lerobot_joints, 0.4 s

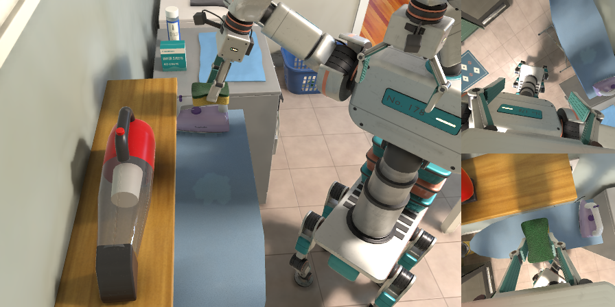R joints 148 57 -109 101 -133 144 26, 481 -439 431, 24 -23 -94, -71 -71 0, 48. L joints 147 0 -88 69 -91 140 -155, 340 -40 529, 0 0 -100, 0 -100 0, 144. Torso joints 282. Camera 1079 118 1033, -54 -44 -72, -64 76 1
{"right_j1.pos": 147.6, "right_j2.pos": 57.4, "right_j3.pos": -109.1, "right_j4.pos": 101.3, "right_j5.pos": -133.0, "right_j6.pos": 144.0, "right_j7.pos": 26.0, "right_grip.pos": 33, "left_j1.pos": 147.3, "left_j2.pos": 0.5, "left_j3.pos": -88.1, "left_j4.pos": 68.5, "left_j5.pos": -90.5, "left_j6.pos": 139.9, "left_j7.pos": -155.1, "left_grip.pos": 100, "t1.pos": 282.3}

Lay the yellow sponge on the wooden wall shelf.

{"right_j1.pos": 148.1, "right_j2.pos": 53.6, "right_j3.pos": -115.5, "right_j4.pos": 81.0, "right_j5.pos": -134.4, "right_j6.pos": 138.9, "right_j7.pos": 11.0, "right_grip.pos": 32, "left_j1.pos": 147.4, "left_j2.pos": 0.5, "left_j3.pos": -88.1, "left_j4.pos": 68.4, "left_j5.pos": -90.6, "left_j6.pos": 140.0, "left_j7.pos": -155.2, "left_grip.pos": 100, "t1.pos": 282.1}
